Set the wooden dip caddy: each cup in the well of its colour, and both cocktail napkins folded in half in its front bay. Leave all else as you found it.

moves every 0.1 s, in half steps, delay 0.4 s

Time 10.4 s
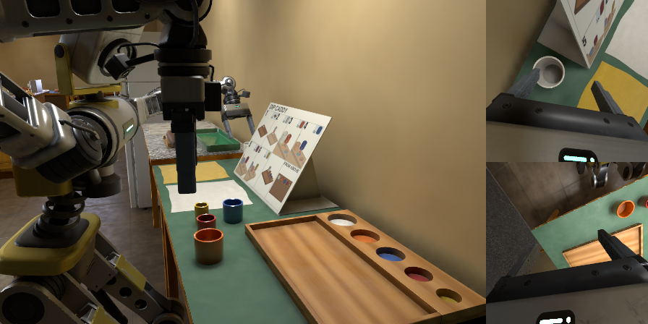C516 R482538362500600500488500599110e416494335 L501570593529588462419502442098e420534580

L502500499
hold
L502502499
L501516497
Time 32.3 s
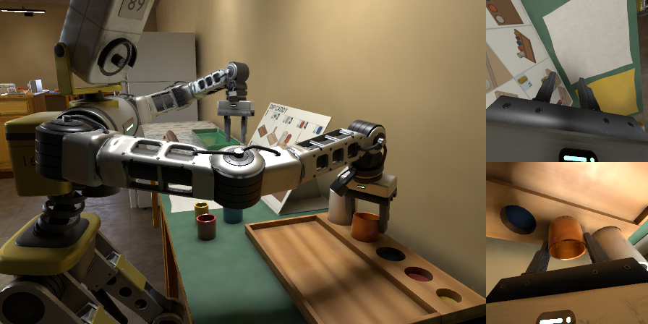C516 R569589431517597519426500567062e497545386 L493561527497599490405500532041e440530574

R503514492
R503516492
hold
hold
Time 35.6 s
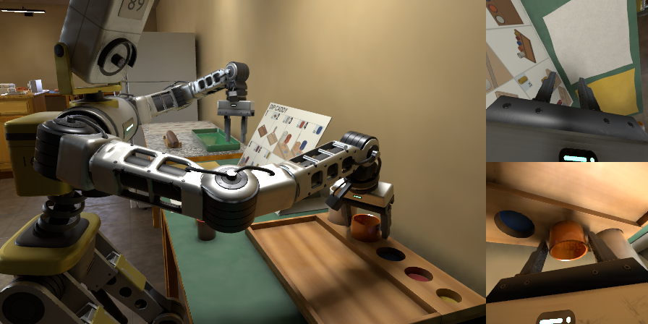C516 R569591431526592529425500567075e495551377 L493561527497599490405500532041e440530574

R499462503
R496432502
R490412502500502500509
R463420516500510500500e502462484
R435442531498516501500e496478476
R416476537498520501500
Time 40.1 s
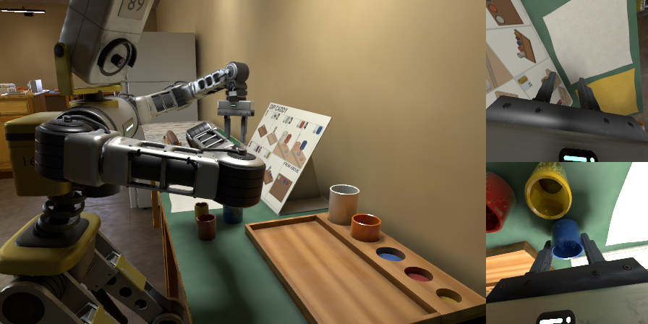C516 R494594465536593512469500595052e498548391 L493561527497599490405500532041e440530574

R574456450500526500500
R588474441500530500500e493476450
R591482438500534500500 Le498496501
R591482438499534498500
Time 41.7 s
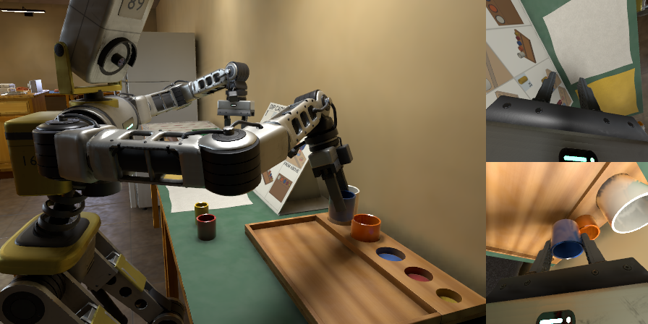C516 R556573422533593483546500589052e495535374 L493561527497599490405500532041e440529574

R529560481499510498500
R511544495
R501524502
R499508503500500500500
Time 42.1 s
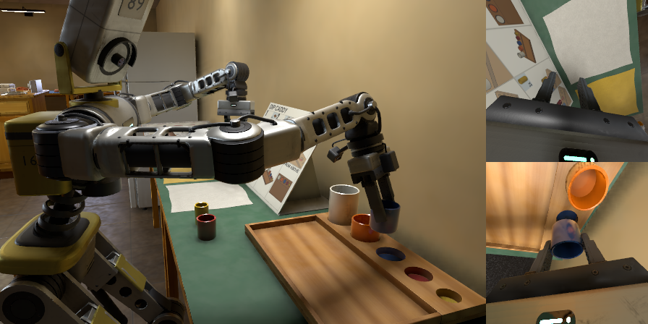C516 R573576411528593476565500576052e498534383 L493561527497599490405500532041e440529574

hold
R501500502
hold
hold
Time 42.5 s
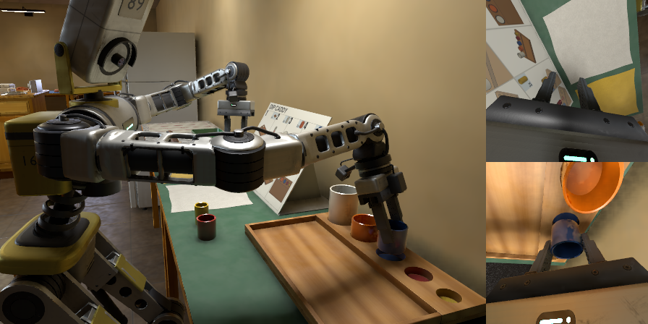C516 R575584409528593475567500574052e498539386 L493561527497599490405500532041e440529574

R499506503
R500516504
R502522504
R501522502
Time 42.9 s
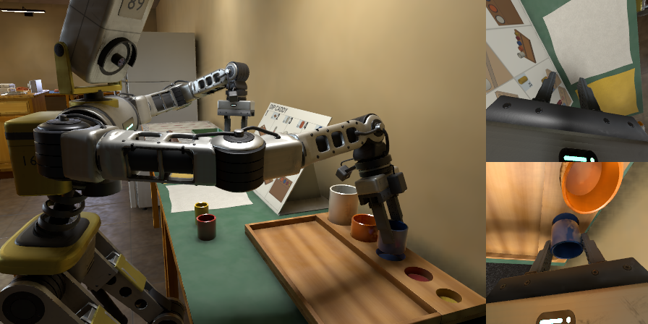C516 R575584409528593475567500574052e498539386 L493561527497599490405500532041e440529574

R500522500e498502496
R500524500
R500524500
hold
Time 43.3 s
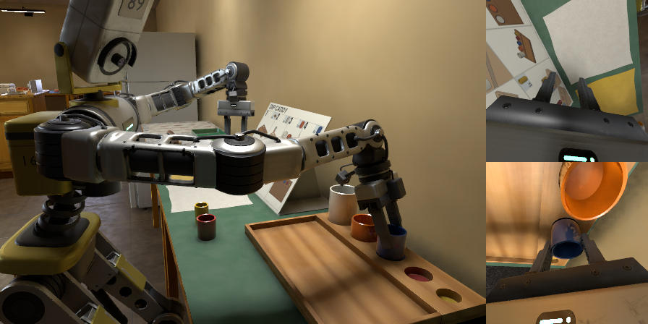C516 R576588410528593475567500574052e498540387 L493561527497599490405500532041e440529574

hold
hold
R499504503501500502514
hold
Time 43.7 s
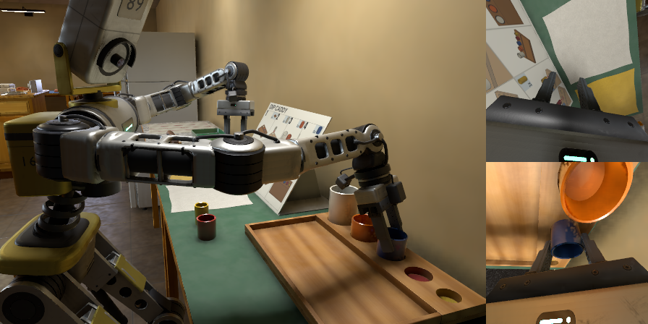C516 R576590409528593475567499574052e498540386 L493561527497599490405500532041e440529574

hold
hold
hold
hold
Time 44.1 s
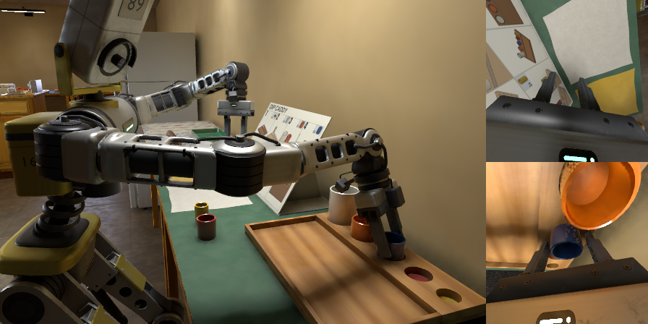C516 R576592410528593474567501574066e498541387 L493561527497599490405500532041e440529574

R500484500
R496466502
R477444508
R454434514500500500509
R429450523
R410478529
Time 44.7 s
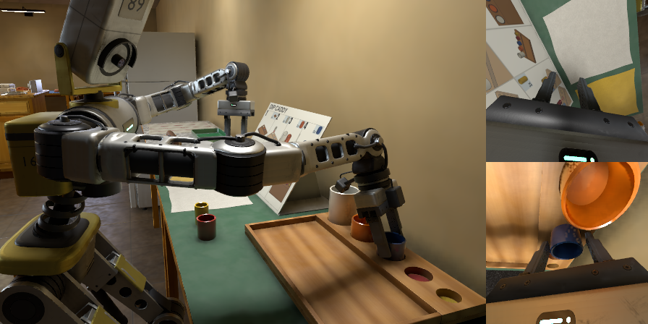C516 R576591410527593475567501574066e498541387 L493561527497599490405500532041e440529574

R400494531e488502453
R396498533
R396500533e491496471
R397502535501500502500e493476479 Le500500500
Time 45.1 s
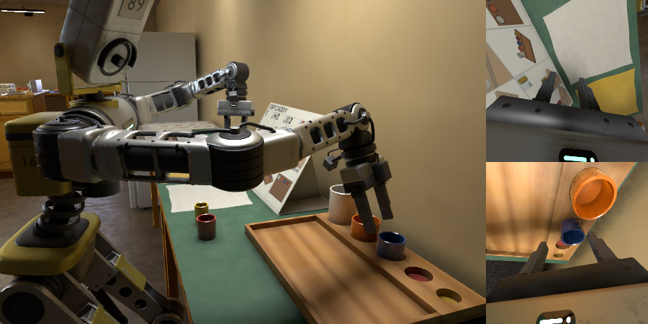C516 R566579413528593475567500574075e497537379 L493561527497599490405500532041e440529574

R396502533e493458484
R396500533e495444498 L500500500
R396500533e497448508
R395502534e499452518
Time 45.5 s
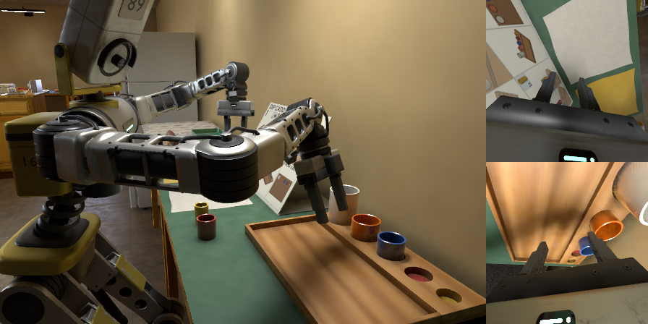C516 R544578420529592475567500574075e494537371 L493561527497599490405500532041e440529574

R395502534e502462525
R397502535e504462533
R397506535e506470543
R396510533e506468552
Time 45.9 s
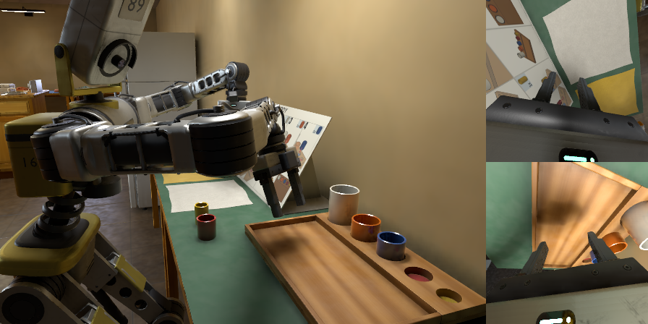C516 R522577427529592475567500574075e493527370 L493561527497599490405500532041e440530574

R400516531e504468564
R408522530e506480567
R431520522
R456514513
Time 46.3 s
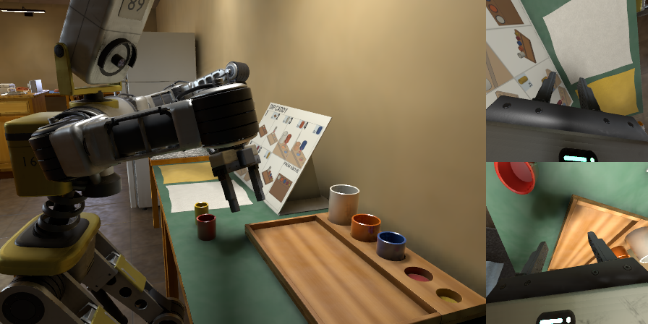C516 R500578434528593475567500574075e494518377 L493561527497599490405500532041e440530574

R479506507
R493502503
hold
hold
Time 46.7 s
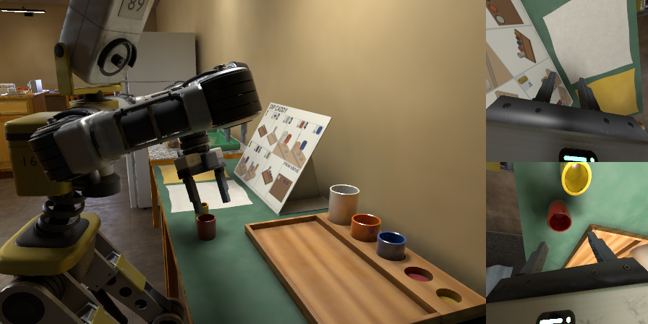C516 R481582440528592475567500574075e495514390 L493561527497599490405500532041e440529574

R500512500
R502528499
R502544499
R500552500
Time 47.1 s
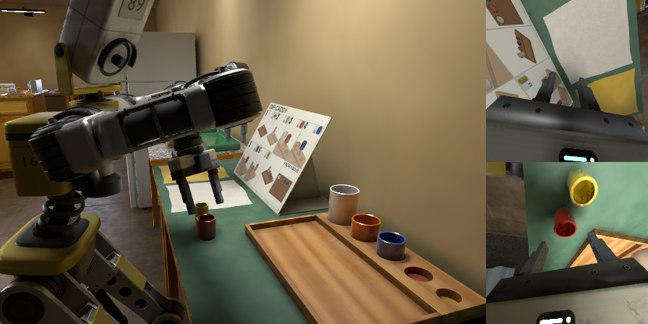C516 R478583441528593475567500574075e495515392 L493561527497599490405500532041e440529574

R500542500
R499528498500500500488
R500514500
R500506500500500500460
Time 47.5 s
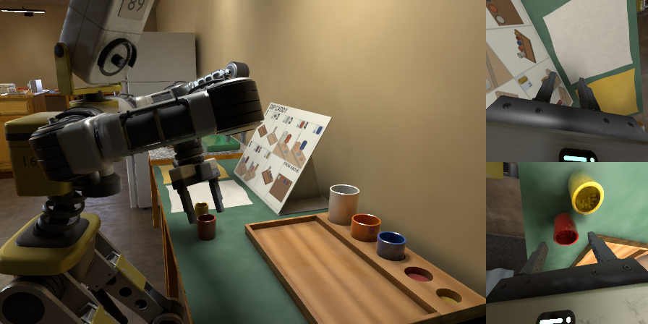C516 R479590441528593475567500574075e496518393 L493561527497599490405500532041e440529574

R500504500502500499460
R498504501500500500490
R500504500500500500490
R500504500501500502490
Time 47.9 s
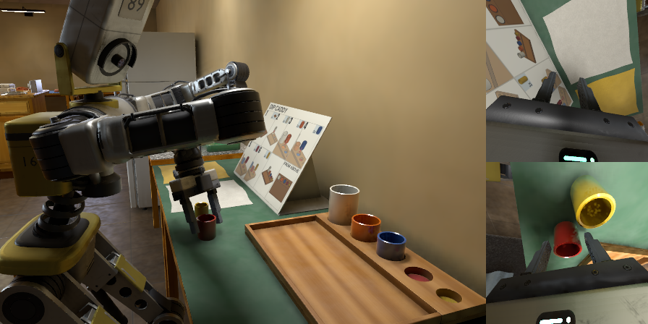C516 R478595441528593475567500574050e497522395 L493561527497599490405500532041e440529574

hold
hold
hold
hold
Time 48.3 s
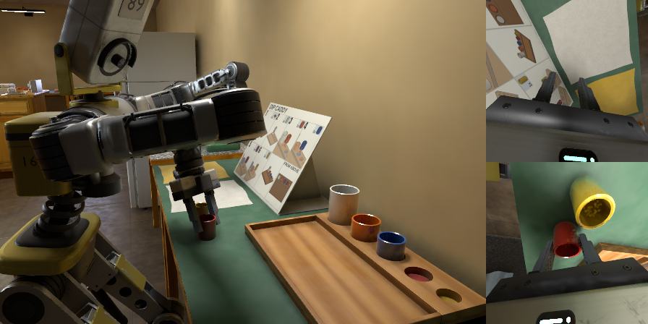C516 R479595441528593475567500574045e497522395 L493561527497599490405500532041e440529574

R499490498
R505472496500498500500
R526452489
R549444478500496500500
R572456466500496500500
R586474457500494500500
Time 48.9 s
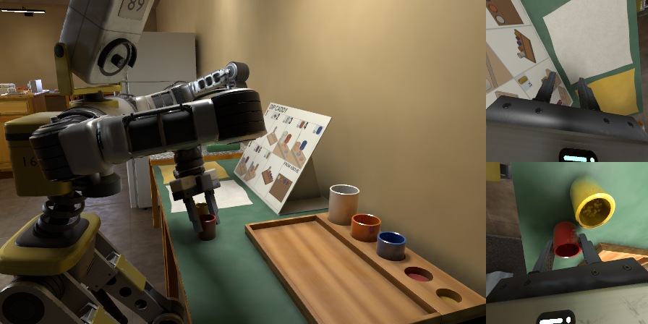C516 R478594440527593475567500574045e497522394 L493561527497599490405500532041e440530574

R593484454499494498500
R594486456499492498500e479498437
R592486457499492498500e479496448
R592486457500494500500
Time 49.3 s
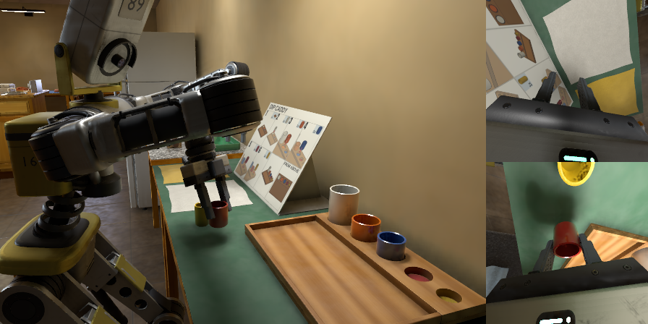C516 R488584436528593476565500576045e495516382 L493561527497599490405500532041e440529574

R594484456500494500500
R594486456500492500500
R592486457499492498500
R592486457499494498500
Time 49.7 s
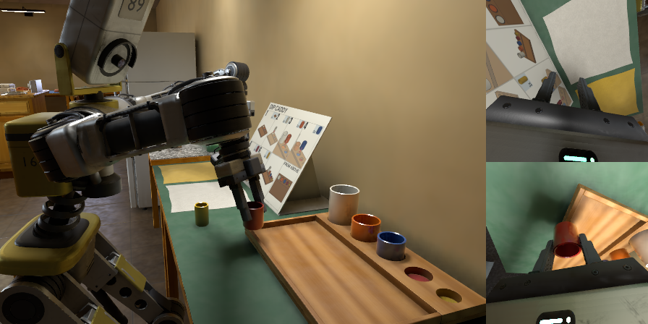C516 R509581426529593477561500579045e490516368 L493561527497599490405500532041e440530574

R592486457499494498500e498502496
R592486457500492500500e501500502
R592484457501492497500e505504506
R592484457501492497500e508504512
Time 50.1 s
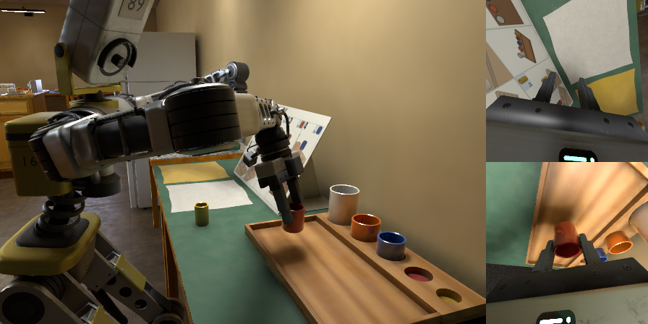C516 R529578416530593479557500582045e488518361 L493561527497599490405500532041e440529574

R593484459499492498500
R591486459500492500500
R591494459500494500500
R590504460499494498500
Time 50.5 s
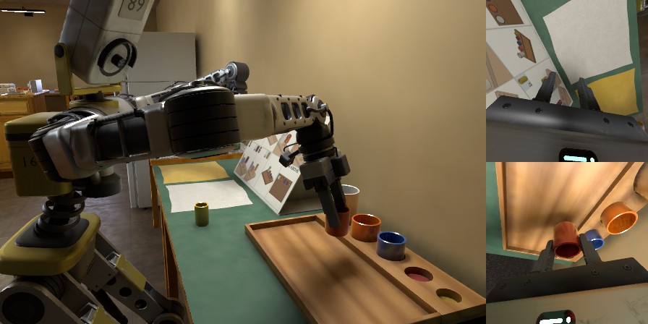C516 R550575407531593481552500585045e488519361 L493561527497599490405500532041e440530574

R572534470499494498500
R551560482
R527560492499498498500
R509542500
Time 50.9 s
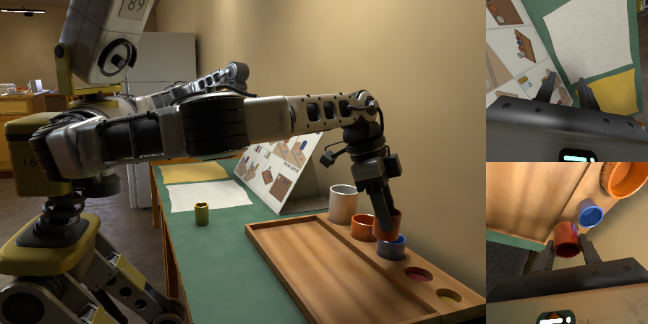C516 R570572397532593482548500588045e492522368 L493561527497599490405500532041e440530574

R500520504
hold
R499502503
hold
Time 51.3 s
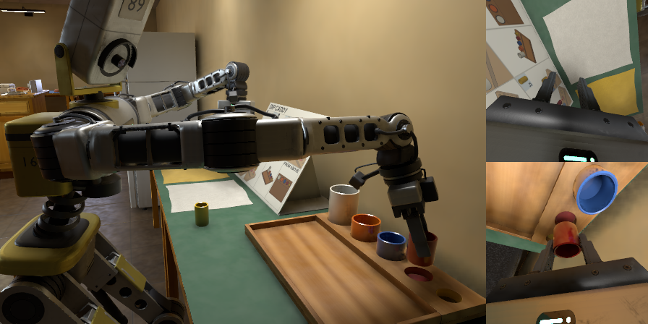C516 R582582391533593483546500589045e496529376 L493561527497599490405500532041e440530574

hold
hold
R501506502
R501514502
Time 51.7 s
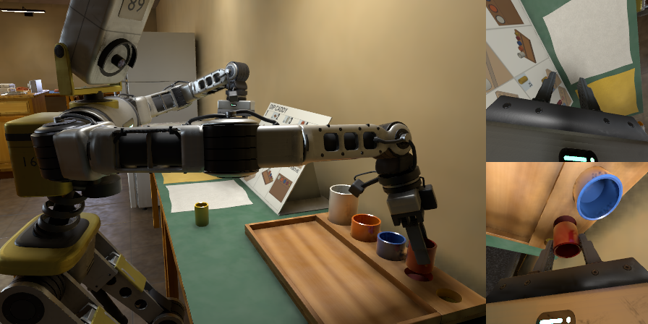C516 R582585392533593483545500589045e496531376 L493561527497599490405500532041e440530574

R501520502e502504504
R500522500e501502502
R500522500
R500524500
R500516500
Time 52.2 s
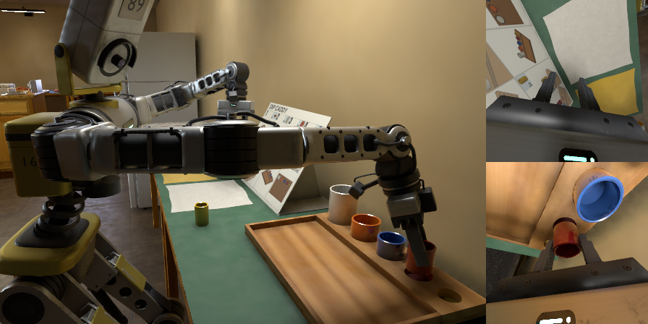C516 R582586392533593483545500589045e496532376 L493561527497599490405500532041e440530574

hold
hold
R500502500500500500514
hold
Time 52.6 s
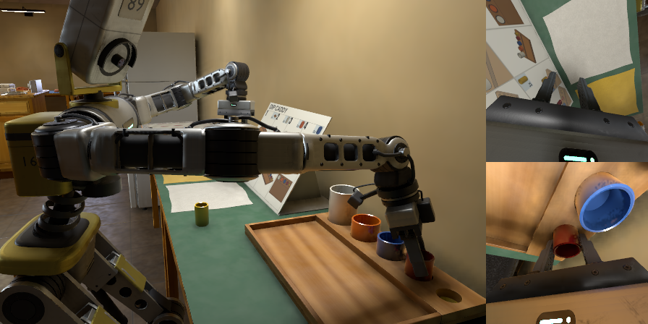C516 R582592392533593483545500589045e496533377 L493561527497599490405500532041e440529574

R500502500
hold
hold
hold
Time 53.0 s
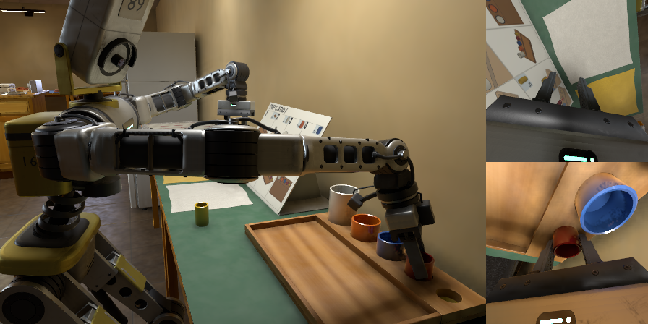C516 R582592392533593483545500589055e496533376 L493561527497599490405500532041e440529574

R500484500
R496464502
R480442513
R459432525499500498507
R436450539
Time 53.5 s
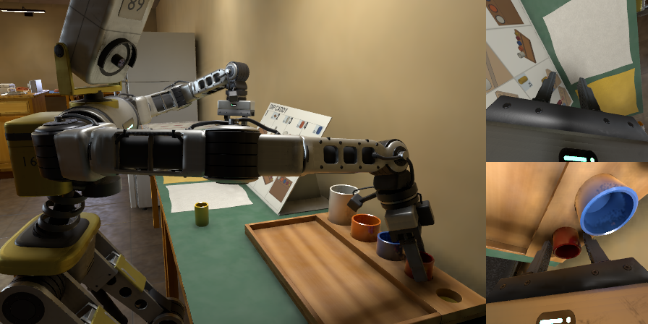C516 R582592392533593483545500589059e496533376 L493561527497599490405500532041e440529574

R419476549499500498500e475466454
R411492555498500496500
R407498557
R407500557499500498500
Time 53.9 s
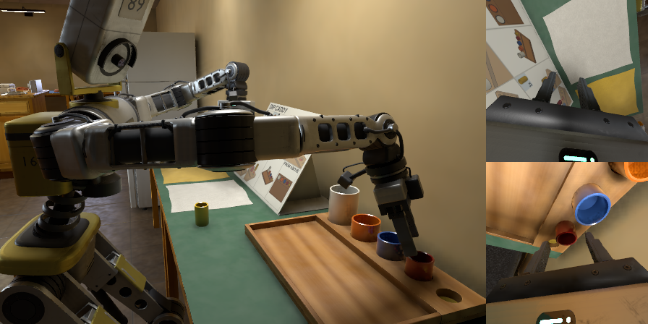C516 R575580396535592483545500589066e494527372 L493561527497599490405500532041e440529574

R407500557499500498500
R409498556499500498500e498482505
R410498558499500498500e502480514
R408500558497500499500e506482524
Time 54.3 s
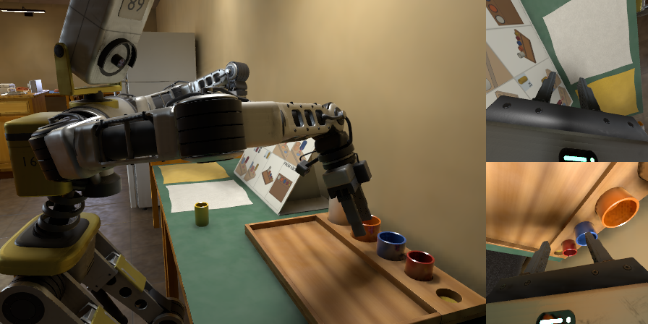C516 R556578408537591482545500589066e490521363 L493561527497599490405500532041e440530574

R408500558497500499500
R407500557498500496500
R407498557498500496500
R409498556499500498500
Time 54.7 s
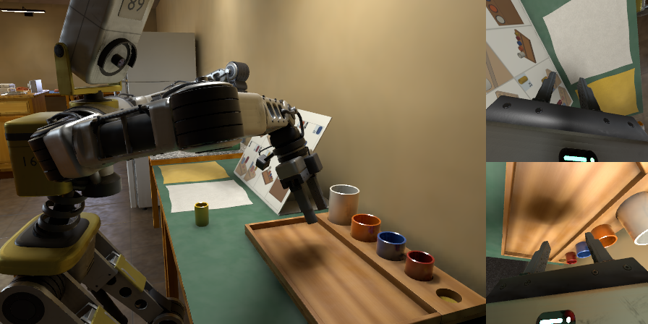C516 R536577420540590481545499589066e489518363 L493561527497599490405500532041e440529574

R410498558499500498500e514482566
R410500558499500498500e513482578
R409502556497500499500e510484585
R409504556497500499500
